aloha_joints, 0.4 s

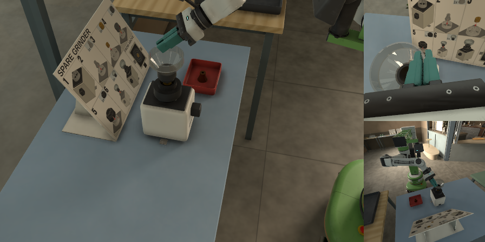R joints 21 107 -87 98 -115 53 56, 879 339 301, 66 47 -59, 59 -81 0, 7. Torso joints 311. Camera 424 1096 981, 30 -58 -75, -89 -46 0
[0.364, 1.872, -1.521, 1.710, -2.003, 0.929, 0.983, 0.07, 0.311]

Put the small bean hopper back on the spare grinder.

[0.339, 1.875, -1.529, 1.650, -1.922, 0.948, 0.909, 0.00, 0.311]
